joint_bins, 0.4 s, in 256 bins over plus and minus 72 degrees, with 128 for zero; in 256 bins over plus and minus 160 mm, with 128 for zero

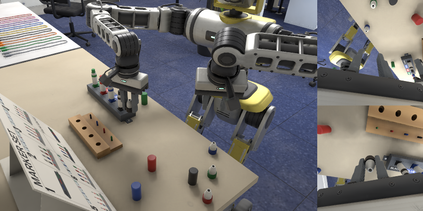R joints 98 39 -93 110 -83 89 -124, 405 -128 122, 0 0 -100, 25 -97 0, 25. L joints 115 45 -100 110 -49 88 99, 334 123 210, -31 -22 -92, 58 -82 0, 35. Torso joints 343. Base. Camera 854 387 601, -62 -54 -57, -66 75 1

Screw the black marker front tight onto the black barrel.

135 156 128 146 133 133 119 37 128 128 128 128 128 128 128 82 128 128 128 128
